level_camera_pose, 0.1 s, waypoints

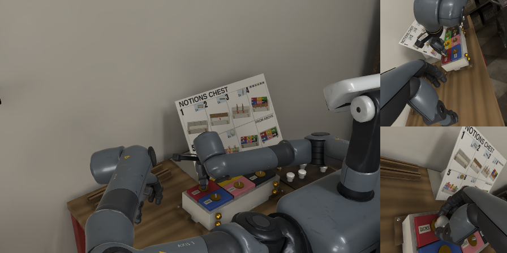R 39 819 1078, -1 100 0, 8 0 100, 20, tips 16 28 123, 25 64 125, 6 65 125, -14 42 56. L -112 727 845, 0 100 1, -44 0 -90, 66, tips 17 -6 124, 27 -88 125, 6 -88 125, -13 -40 67. Base. Camera 936, 0 50 87, 100 0 0
R510705519499600500508500600020t500500500i500500500m500500500r500500500 L472682461500600501456500410066t500500500i500500500m500500500r500500500 B500500500

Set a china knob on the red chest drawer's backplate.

R510705519500600500523500597006t502507499i500496499m500496498 Li501499500 B500500501
